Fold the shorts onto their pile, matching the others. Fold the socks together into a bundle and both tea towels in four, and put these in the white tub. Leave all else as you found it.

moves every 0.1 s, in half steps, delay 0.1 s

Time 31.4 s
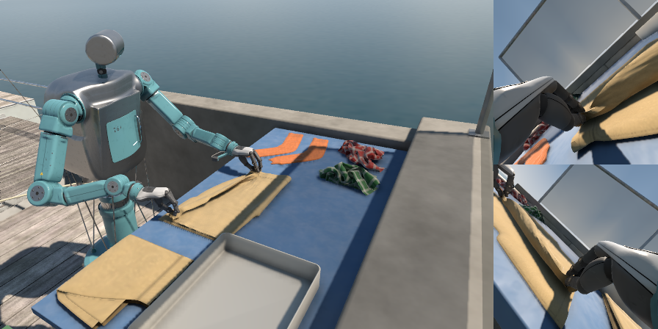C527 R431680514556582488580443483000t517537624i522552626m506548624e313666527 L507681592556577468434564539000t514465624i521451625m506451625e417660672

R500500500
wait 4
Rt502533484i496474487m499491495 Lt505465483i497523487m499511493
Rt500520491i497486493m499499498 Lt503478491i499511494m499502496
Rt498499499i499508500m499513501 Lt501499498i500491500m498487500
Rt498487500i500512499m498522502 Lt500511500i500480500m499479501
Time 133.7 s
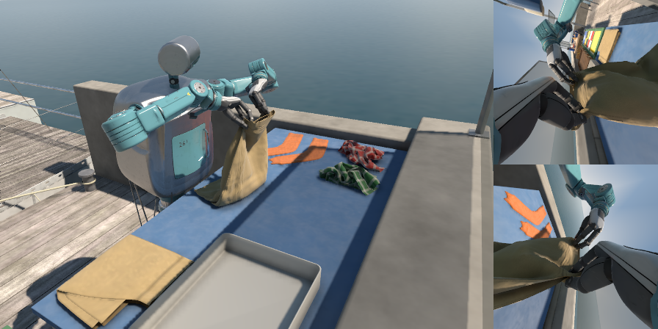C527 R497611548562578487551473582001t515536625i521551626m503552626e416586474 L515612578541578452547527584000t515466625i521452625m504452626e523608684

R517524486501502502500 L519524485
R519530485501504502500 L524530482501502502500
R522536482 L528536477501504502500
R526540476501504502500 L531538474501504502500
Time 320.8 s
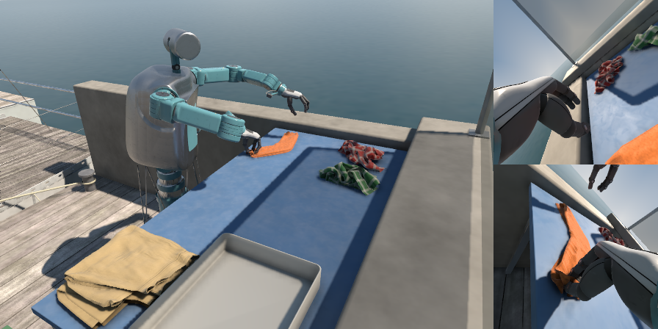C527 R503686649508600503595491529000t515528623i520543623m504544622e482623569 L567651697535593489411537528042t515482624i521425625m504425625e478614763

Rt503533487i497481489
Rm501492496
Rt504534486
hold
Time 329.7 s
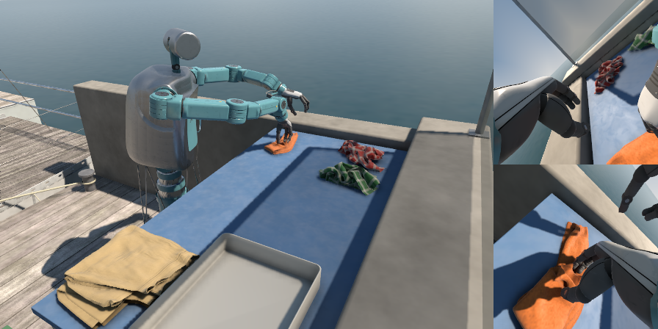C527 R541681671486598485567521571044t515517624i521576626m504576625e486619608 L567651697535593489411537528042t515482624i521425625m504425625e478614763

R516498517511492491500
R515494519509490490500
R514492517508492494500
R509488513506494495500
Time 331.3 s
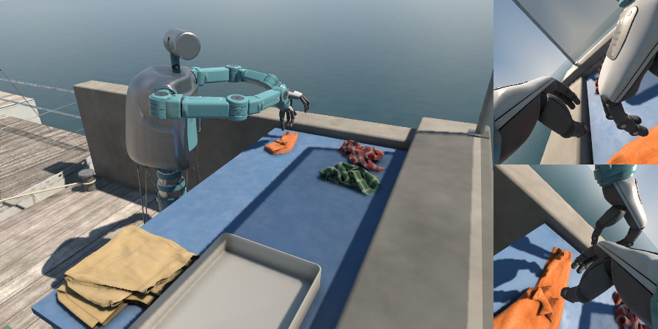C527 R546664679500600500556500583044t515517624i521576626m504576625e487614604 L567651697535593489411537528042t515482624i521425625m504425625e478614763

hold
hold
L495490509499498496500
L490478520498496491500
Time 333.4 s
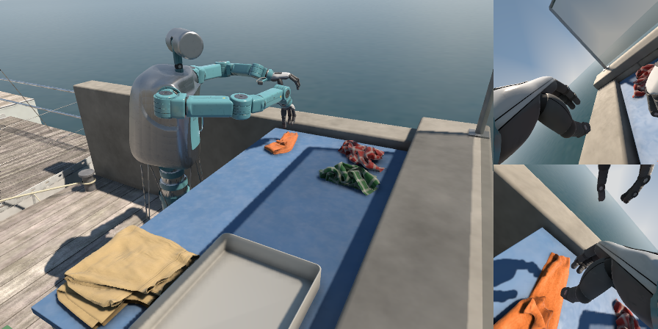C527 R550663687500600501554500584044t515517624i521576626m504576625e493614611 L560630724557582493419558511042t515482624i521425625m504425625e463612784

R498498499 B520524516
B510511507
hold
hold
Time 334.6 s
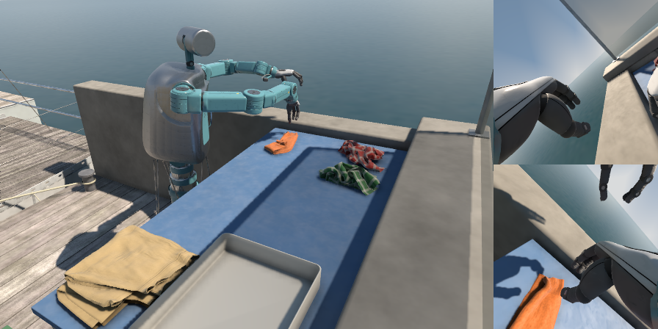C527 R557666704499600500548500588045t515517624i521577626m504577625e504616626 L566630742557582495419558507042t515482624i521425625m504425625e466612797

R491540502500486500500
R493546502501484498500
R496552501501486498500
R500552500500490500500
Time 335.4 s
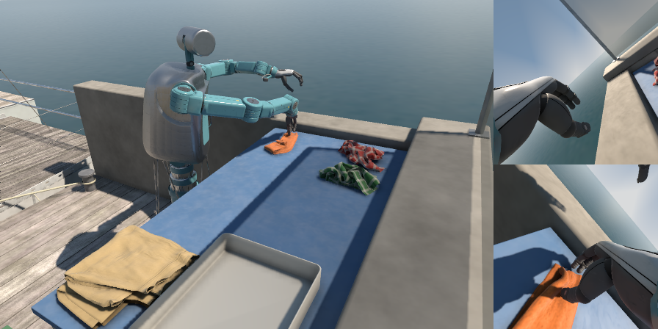C527 R556683704500600500535500594046t515516624i521577626m504577625e501626630 L566630742557582495419558507042t515482624i521425625m504425625e466612797

R500510500
hold
hold
R501504498t500503500i500496499m500497500
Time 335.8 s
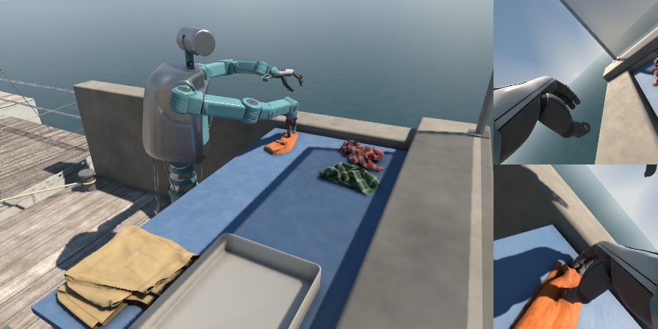C527 R556685705500600500535500594046t515516624i521577626m504577625e500627631 L566630742557582495419558507042t515482624i521425625m504425625e466612797

R499504496t500505500i500494500m500495500
hold
R499504496t500505500i500496500m500495500
R499504496i500494500m500495500
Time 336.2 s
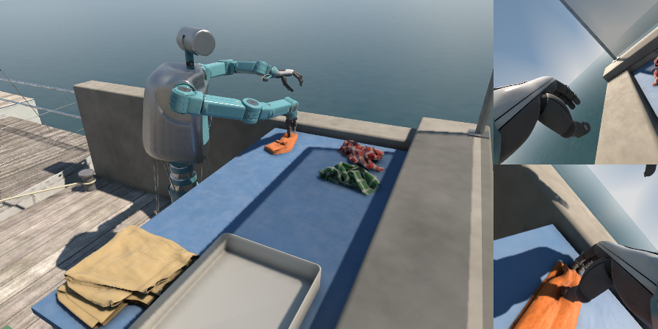C527 R556685704500600500535500594038t515519624i521572626m504572625e500627630 L566630742557582495419558507042t515482624i521425625m504425625e466612797

R497504495t500504500m500495500
Rt500504500i500495500m500495500
R499504496t500504500i500494500m500495500
R499504496t500504500i500494500m500495500
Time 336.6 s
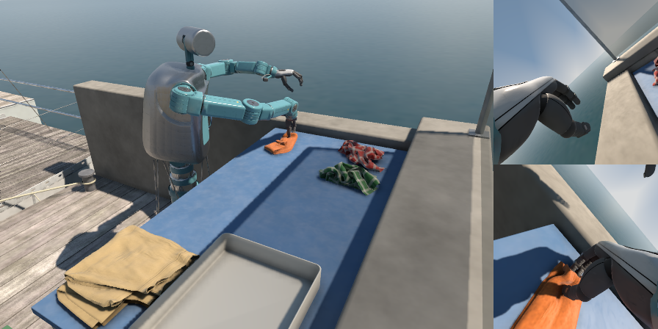C527 R555685703500600500535500594029t515522624i521566626m504566625e501627629 L566630742557582495419558507042t515482624i521425625m504425625e466612797

R499504496t500505500i500494500m500495500
R499504496t500505500i500494500m500495500
R499504496t500505500i500494500m500495500
R499504496t500506500i500494500m500495500
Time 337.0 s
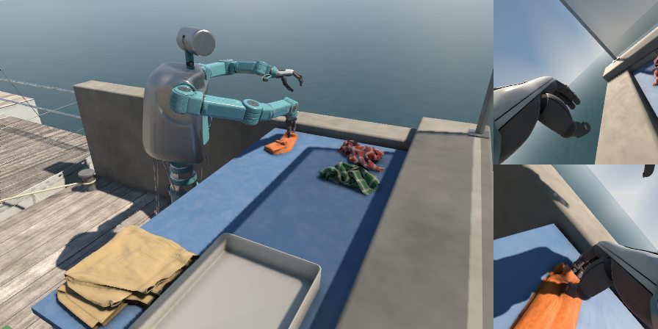C527 R555685703500600500535500594019t515525625i521558626m504560625e501627628 L566630742557582495419558507042t515482624i521425625m504425625e466612797

R499504496t500506500i500494500m500495500
R497506495t500506500i500493499m500495500
R497506495t500507500i500493499m500494500
R499506496t500507499i500494498m500494499
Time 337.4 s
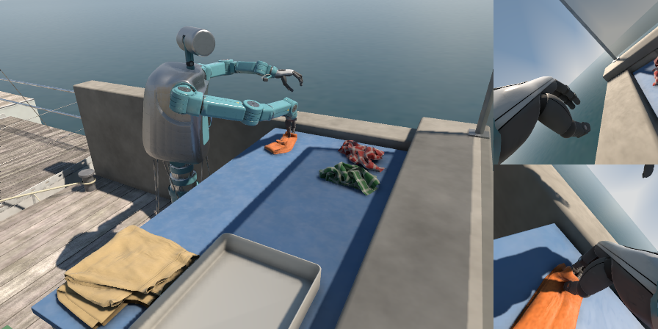C527 R555685702500600500535500594009t515530625i522551626m504555626e501627626 L566630742557582495419558507042t515482624i521425625m504425625e466612797

R499506496t500508499m500494499
R499506496t500505499i499497499m500498499
R500506494t502518495i498490496m501495498
Rt503531488i497482491m501490495
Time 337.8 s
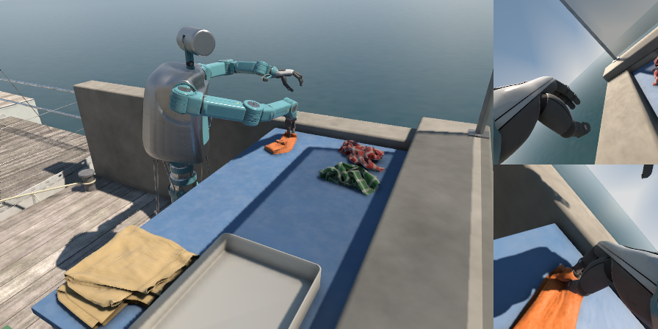C527 R555685701500600500535500594003t515531625i521548625m504551626e501627625 L566630742557582495419558507042t515482624i521425625m504425625e466612797

Rt505540481i496475486m501487493
hold
hold
hold
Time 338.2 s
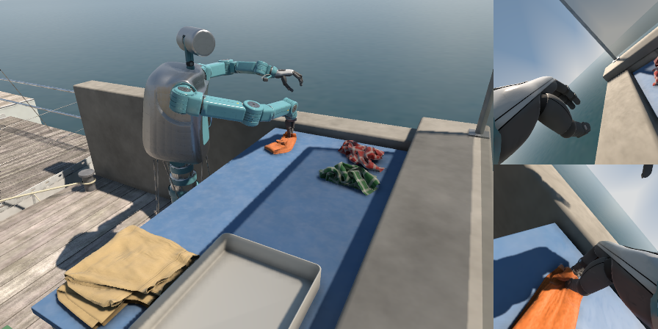C527 R555685701500600500535500594001t515533625i522548625m508550626e501627625 L566630742557582495419558507042t515482624i521425625m504425625e466612797

hold
R499502498
R499496498
R499490496500498500500
R499486496e505486489
R497480495
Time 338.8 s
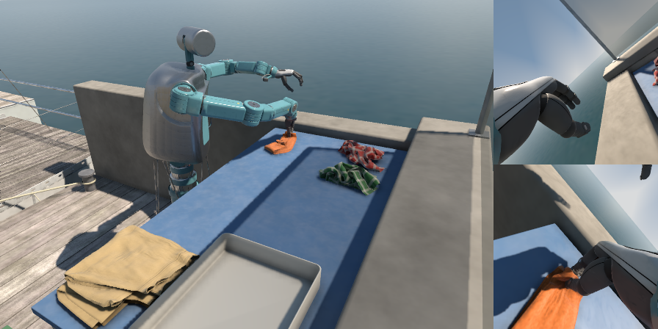C527 R554684700500600500534500594001t515533625i522548625m508550626e502627624 L566630742557582495419558507042t515482624i521425625m504425625e466612797

R496476493
R495472490
R496470486
R494470484505502497500
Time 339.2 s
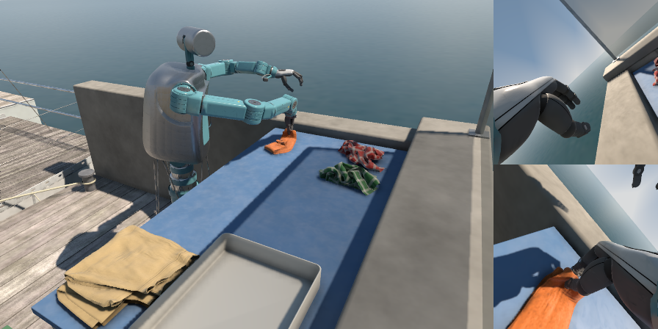C527 R553678699500600500534500594001t515533625i522548625m508550626e504623618 L566630742557582495419558507042t515482624i521425625m504425625e466612797

R491472481507506496500
R490474476509506497500
R491474474509506497500
R489476474509506497500
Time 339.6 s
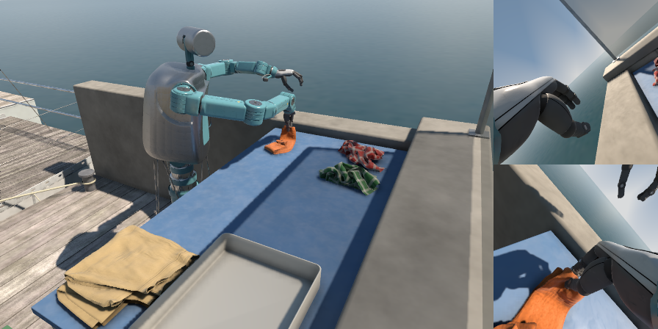C527 R552672694503600506537494593001t515533625i522548625m508550626e504622607 L566630742557582495419558507042t515482624i521425625m504425625e466612797

R488478471509506497500
R488482471509506497500
R486488471509506497500
R486492471512508495500
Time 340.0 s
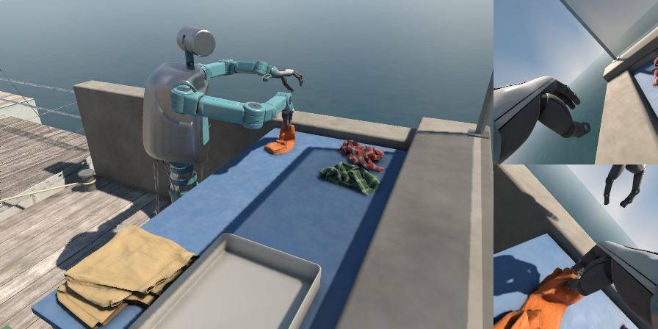C527 R549668689506599512541486590001t515533625i522548625m508550626e503622596 L566630742557582495419558507042t515482624i521425625m504425625e466612797

R484494468514508494500e484506443
R483494466517508493500
R483496466515508492500
R483496468515508492500
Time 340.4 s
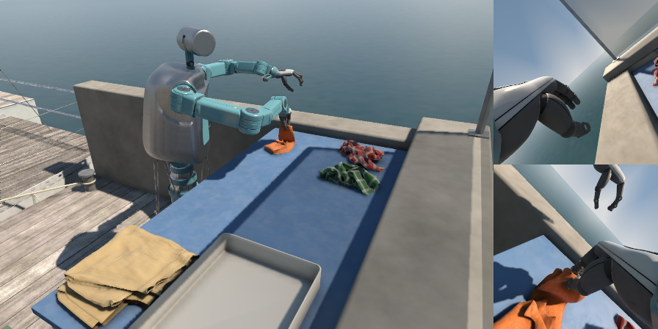C527 R546666682512597522546475585001t515533625i522548625m508550626e499624584 L566630742557582495419558507042t515482624i521425625m504425625e466612797

R481498467515508492500
R481498467515508492500
R482502470515510492500
R479508471513510491500
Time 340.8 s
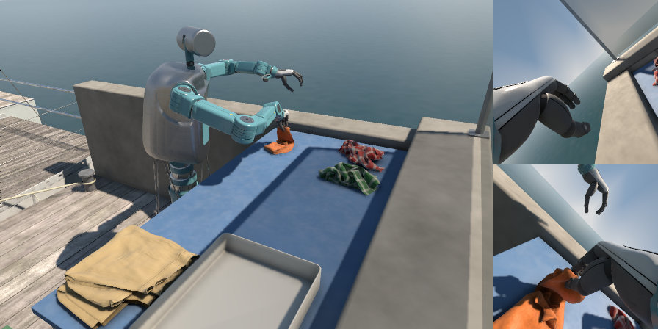C527 R543666675520593532549463579001t515533625i522548625m508550626e492630574 L566630742557582495419558507042t515482624i521425625m504425625e466612797

R479512471511510491500
R479516473511510491500
R478518475513510491500
R478520477513510491500
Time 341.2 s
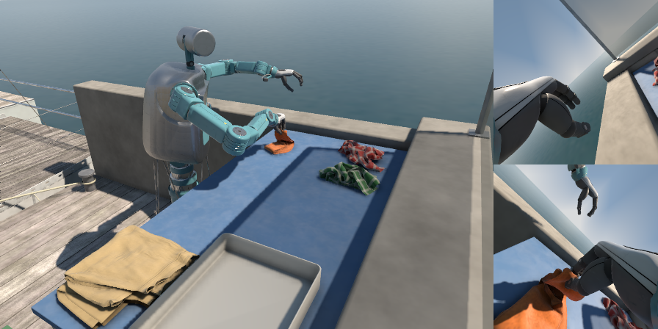C527 R539668670529588538552453571001t515533625i522548625m508551626e482640567 L566630742557582495419558507042t515482624i521425625m504425625e466612797

R480522477511510491500
R482524478511510491500
R481524480511508491500
R484524485509506492500
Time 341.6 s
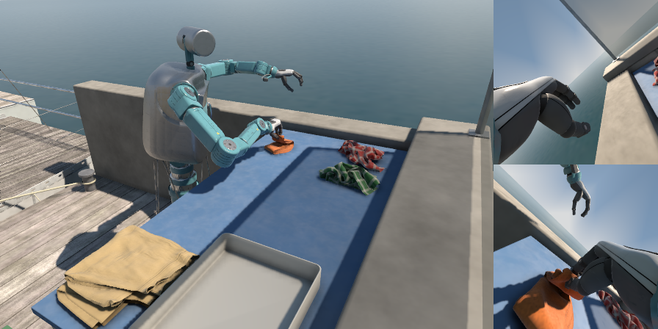C527 R535672665537582543554443563001t514534625i522548625m509551626e471649563 L566630742557582495419558507042t515482624i521425625m504425625e466612797

R488522486506506493500
R491520489506506493500
R490518491506504495500
R493514494505504497500
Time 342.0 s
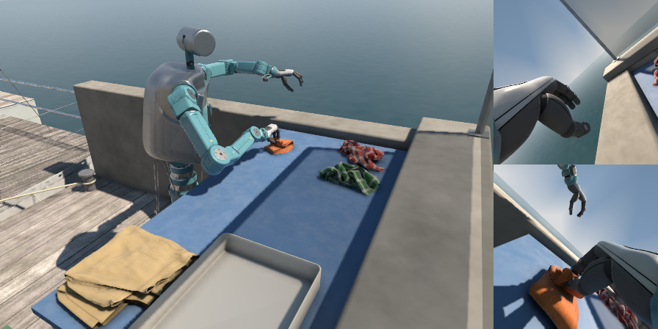C527 R533676662542578545553438558001t514534625i522548625m509551626e464655563 L566630742557582495419558507042t515482624i521425625m504425625e466612797

R495510496503502497500
hold
hold
hold
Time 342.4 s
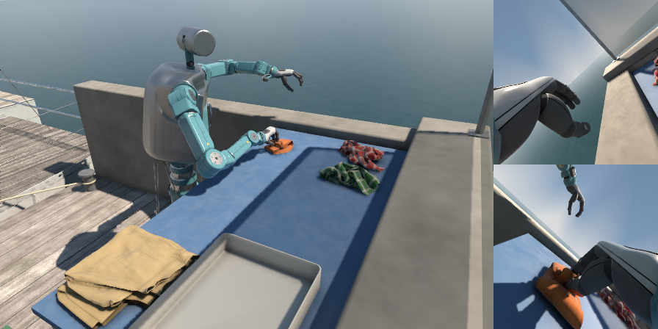C527 R532678661545577546553436555001t514534625i522548625m509551626e460658563 L566630742557582495419558507042t515482624i521425625m504425625e466612797

R500500500
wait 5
R499500496497500503500
R498498491494500507500
R499498489491498508500
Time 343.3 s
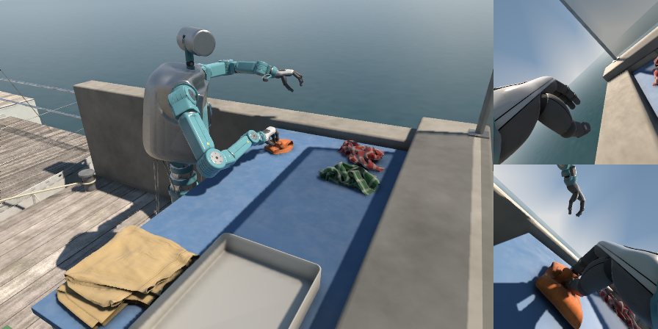C527 R531678660543579545554438557001t514534625i522548625m509551626e462656562 L566630742557582495419558507042t515482624i521425625m504425625e466612797

R498498491491498508500
R498498493
R499500498499500504500
hold
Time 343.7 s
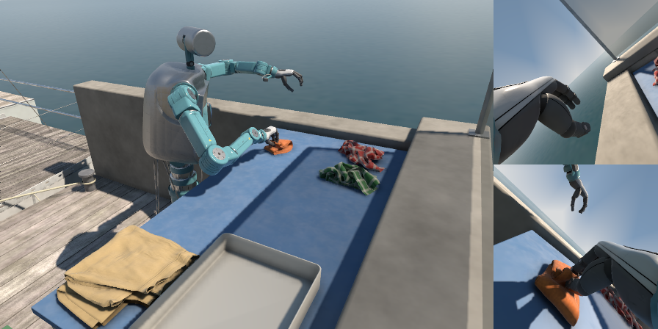C527 R531678659540582542556442560001t514534625i522548625m509551626e464652560 L566630742557582495419558507042t515482624i521425625m504425625e466612797

hold
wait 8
Rt505533485i497479489m496489493
Rt503516494i499500499m496501497
Rt502494499i500519501m498514499
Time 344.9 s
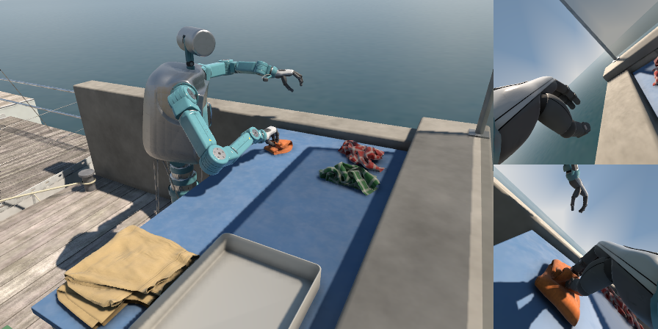C527 R531678659539582542556443560001t514534624i521548625m506551626e464652560 L566630742557582495419558507042t515482624i521425625m504425625e466612797

Rt501485500i500519500m501520500
Rt501481501i500523499m501518500
Rt500488501i500513499m500513501
Ri500506500m500506501
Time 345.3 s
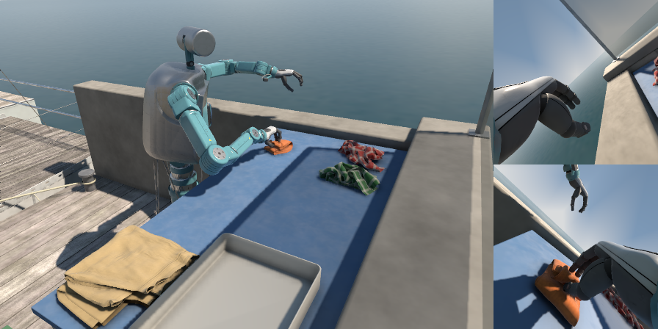C527 R531678659539582542556443560030t515523624i521568626m504568625e464652560 L566630742557582495419558507042t515482624i521425625m504425625e466612797

Rt500499500
Rt500501500
Rt500501500
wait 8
R500500500498500501500
R498500499495500503500
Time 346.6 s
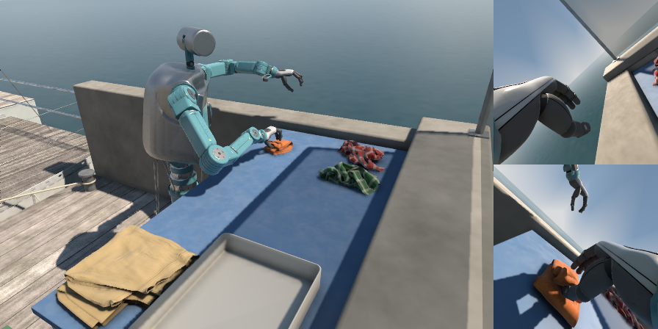C527 R531678659539582542556443560040t515520624i521574625m504574626e465652560 L566630742557582495419558507042t515482624i521425625m504425625e466612797

R499498498492500506500
R497498497491500510500e523474494
R495498496488500511500
R493498494483498514500
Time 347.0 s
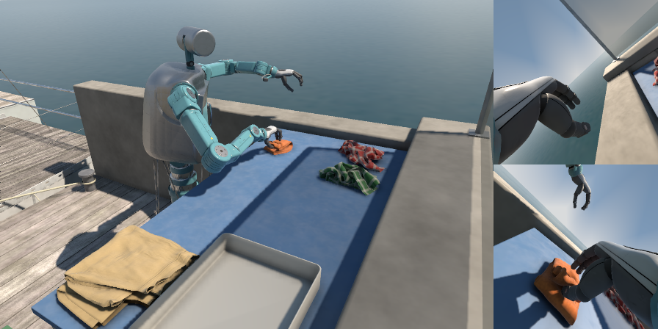C527 R530678658534586537559450563040t515520624i521574625m504574626e469648560 L566630742557582495419558507042t515482624i521425625m504425625e466612797

R489498488483500516500
R482500482482502518500
R479500479485504516500
R482498478488504511500
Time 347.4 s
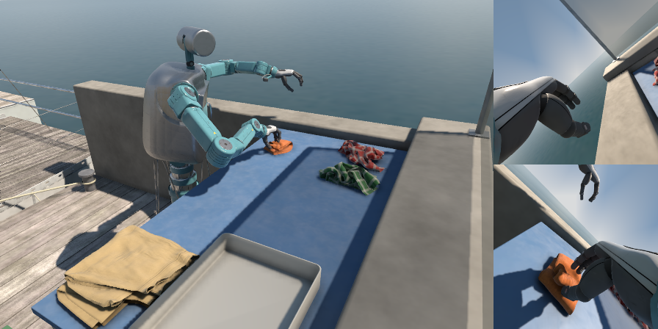C527 R527678655524594525565465568040t515520624i521574625m504574626e472642558 L566630742557582495419558507042t515482624i521425625m504425625e466612797

R487494480491506508500
R493488483496508505500
R498480485499510504500
R501474484498510501500
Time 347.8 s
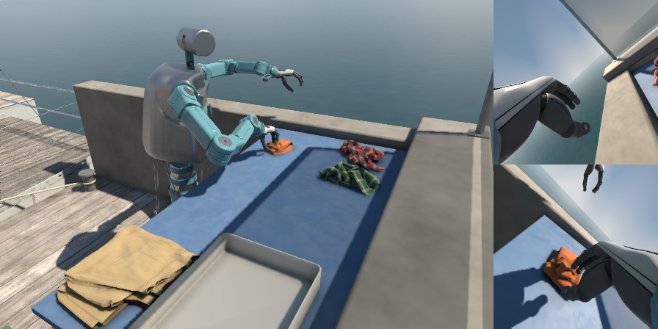C527 R524676651521596519570472566040t515520624i521574625m504574626e472639557 L566630742557582495419558507042t515482624i521425625m504425625e466612797

R505468485498508501500
R508466488499508502500
R509468490499506502500
R509472492500506500500
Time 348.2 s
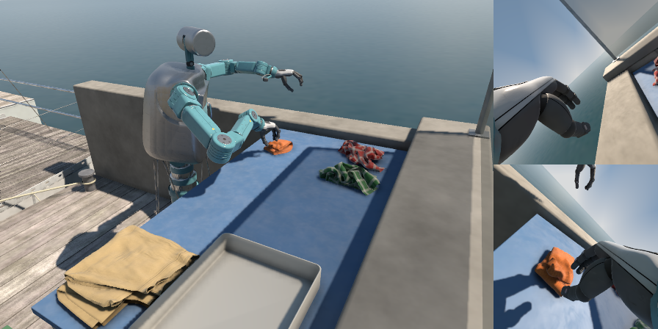C527 R525671648521596517574473562040t515520624i521574625m504574626e472637556 L566630742557582495419558507042t515482624i521425625m504425625e466612797

R509476492498504499500
R506482495
R505488497499502502500
hold
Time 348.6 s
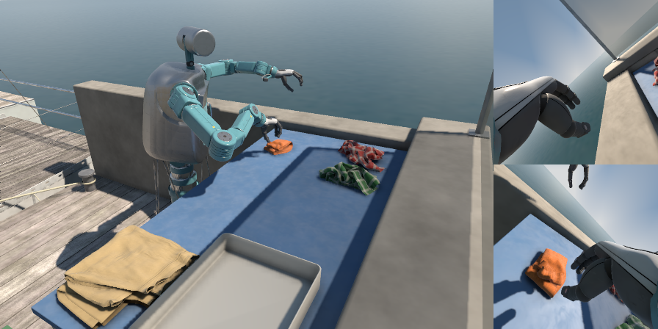C527 R527665646521597516575474560040t515520624i521574625m504574626e474634555 L566630742557582495419558507042t515482624i521425625m504425625e466612797

hold
hold
R504496493501502498500 L501500496t500506500i500494500m500494500
R509490484501506498500 L503500490501502502500t500511500i500488500m500488500
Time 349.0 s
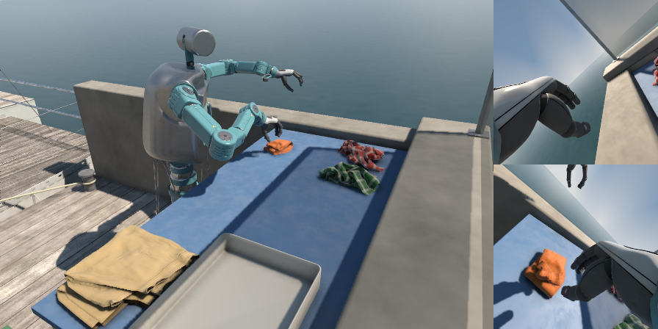C527 R527665646520597516576474560040t515520624i521574625m504574626e474634556 L566630742557582495419558507042t515482624i521425625m504425625e466612797

R514482473501510498500 L503500484501504504500t500516500i500484500m500484500
R520478466501512498500e491476483 L502500480500506506500t500518500i500483500m500483500
R525474457501514498500e487472480 L502500473500506506500t500517499i500484500m500482500
R528470448503516497500 L500500465500508506500t500515498i500489499m500485499
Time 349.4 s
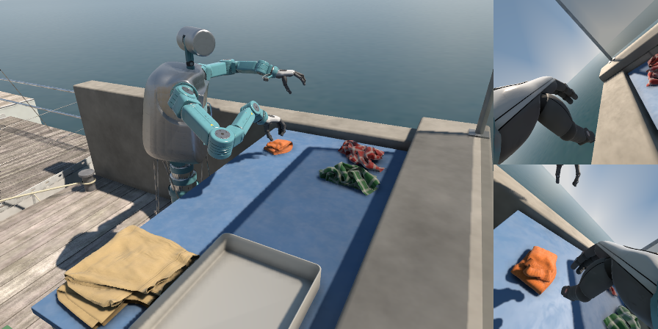C527 R532660639523596514581472552040t515520624i521574625m504574626e472630552 L567630738554584493417554511086t515503625i521402626m504403626e469611795

R533466439503520497500 L499502456502510509500i500492499m500491500
R537466432501524496500 L496504451503510511500m500496500
R536472429501524496500 L493504446503510511500
R534480429501522496500 L490508443503512511500
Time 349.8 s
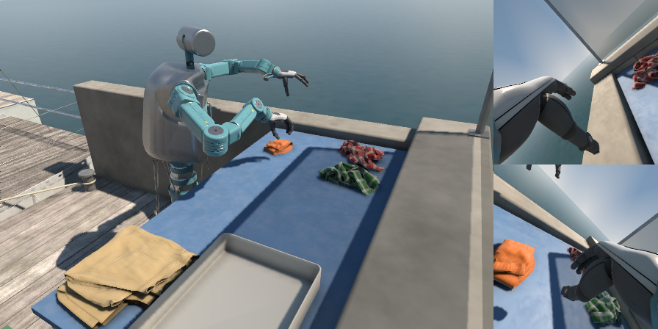C527 R539653625528595512587469538040t515520624i521574625m504574626e467625547 L566631727547588491414548518096t515512623i521394624m504393625e475611791

R533484431501520496500 L487514438502514513500
R531486430501518498500 L484522435504514516500
R529488429501518498500 L479532429506516516500e534496469
R529490431501516496500 L476540426506516514500e532498470
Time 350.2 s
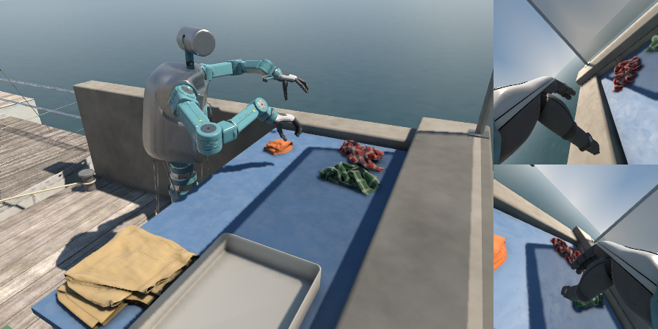C527 R546650610531595509591468526040t515520624i521574625m504574626e462622544 L562636713536593489412538528096t515512623i521394624m504393626e482610785

R524492440501514498500 L477542430504514514500
R520494446501514498500 L479542437503512511500
R518496455499512498500 L480538448503510509500
R513500464499510498500 L482532455502508509500
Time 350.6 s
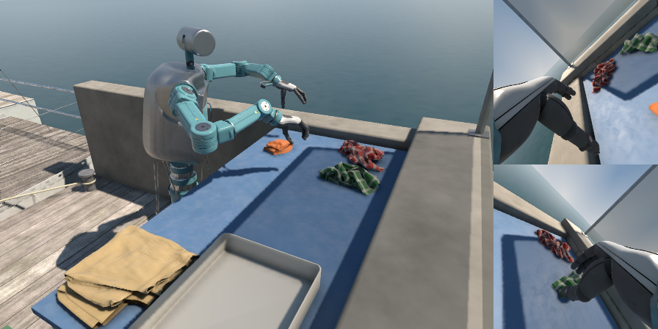C527 R551649599533594506593466517040t515520624i521574625m504574626e459620542 L558644701528595489412530537096t515512623i521394624m504393626e487611780

R510500474 L486524464502506507500
R506500481500504500500 L490518476501506504500
L495508488
R501500498500502500500 L497502495
